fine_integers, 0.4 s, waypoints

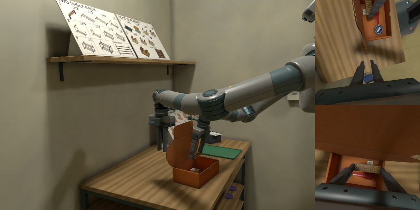R 639 27 937, 25 -4 -97, -16 -99 0, 99. L 729 275 1029, 0 0 -100, -99 17 0, 24. Base. Camera 188 1375 1412, 45 -88 -13, -89 -45 -2
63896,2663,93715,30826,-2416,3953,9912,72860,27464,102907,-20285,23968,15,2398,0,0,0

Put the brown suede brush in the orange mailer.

66296,9826,89246,30876,-2393,4081,9230,72852,27495,102900,-20287,23970,12,2398,-2,-3,1
